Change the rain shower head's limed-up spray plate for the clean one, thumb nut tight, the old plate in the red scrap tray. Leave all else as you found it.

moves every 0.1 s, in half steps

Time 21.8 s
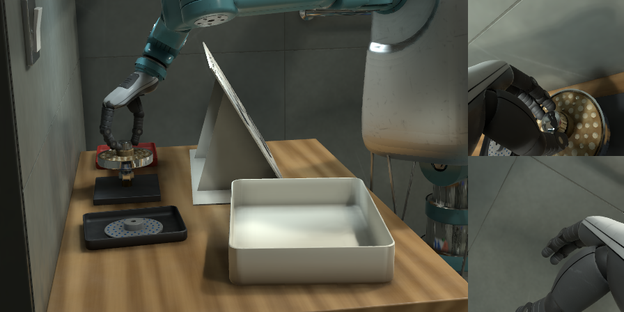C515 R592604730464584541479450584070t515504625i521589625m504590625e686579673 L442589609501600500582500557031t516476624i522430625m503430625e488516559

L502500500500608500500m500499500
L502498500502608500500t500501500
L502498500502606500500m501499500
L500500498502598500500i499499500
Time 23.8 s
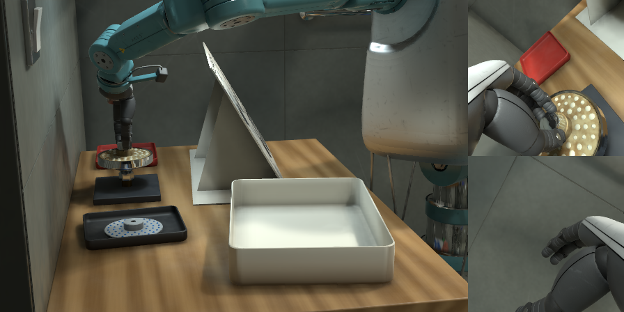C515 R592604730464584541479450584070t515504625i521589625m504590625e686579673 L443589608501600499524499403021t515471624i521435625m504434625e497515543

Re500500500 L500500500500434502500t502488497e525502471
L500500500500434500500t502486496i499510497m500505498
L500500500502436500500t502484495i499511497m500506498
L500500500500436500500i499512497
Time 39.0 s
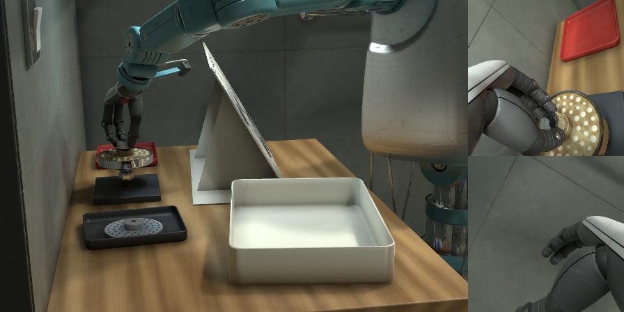C515 R592604730464584541479450584070t515504625i521589625m504590625e686579673 L443588609500600499573499432021t515470624i521435625m504434626e501515538

L500500500500426500500
L500500500500418500500
L498500500500408500500
L498500500500398500500
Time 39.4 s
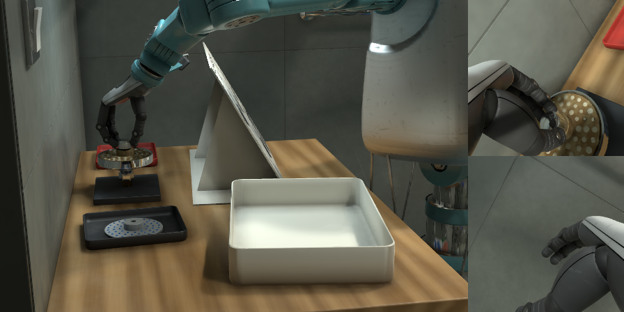C515 R592604730464584541479450584070t515504625i521589625m504590625e686579673 L442588609501600500599499483020t515470624i521435625m504435625e497515542

L498500500498394500500
L498500500498394500500e451504580
L498500498498394500500
L498498498498394500500
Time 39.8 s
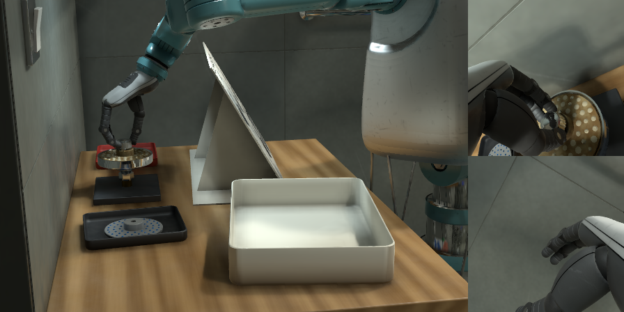C515 R592604730464584541479450584070t515504625i521589625m504590625e686579673 L442588609500600501583499556020t516471624i521435625m504435625e488516558

L500500498498394500500
L500500498500396500500e477506577
L500500498500414500500
L500498498498438500500
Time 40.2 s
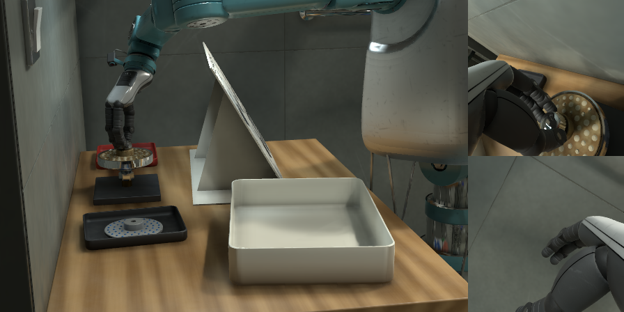C515 R591604730464584541479450584070t515504625i521589625m504590625e686579673 L442588609500600501526499597020t516471624i521435625m504436625e483518574

L502500500498466500500
L502500500500486500500
hold
hold
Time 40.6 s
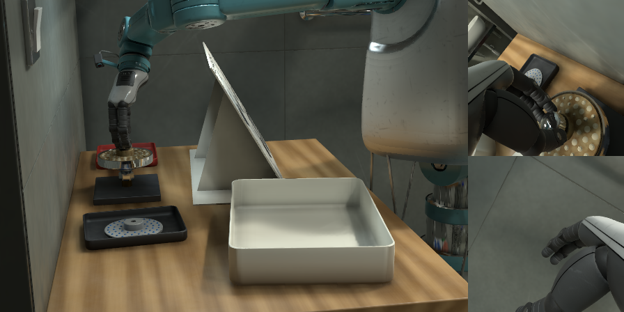C515 R591604730464584541479450584070t515504625i521589625m504590625e686579673 L442588609500600500509500600020t516471624i521435625m504436625e482519577

L502500500500506500500t500490497i499506498m501503499
L502500500500510500500t500498500i500501500m500501500
L502500500500524500500t500501500i500499500m500499500
L500500500500542500500t500501500i500499500m500499500
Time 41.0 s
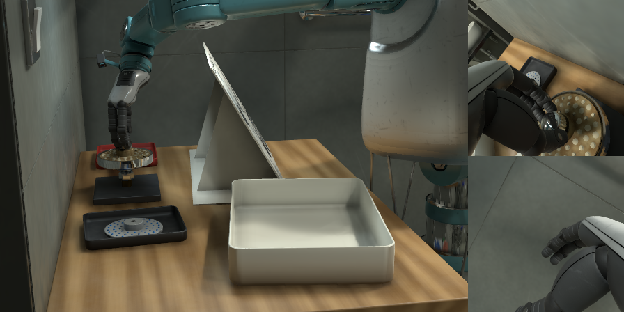C515 R591604730464584541479450584070t515504625i521589625m504590625e686579673 L442588609500600500517500599023t517473624i521434626m504435625e483519576

L500500500500570500500t499502500i500498500m500498500
L500500500502594500500t499502500i500498500m500497500
L502500500502606500500t499504500i500496500m500495500
L502498500500608500500
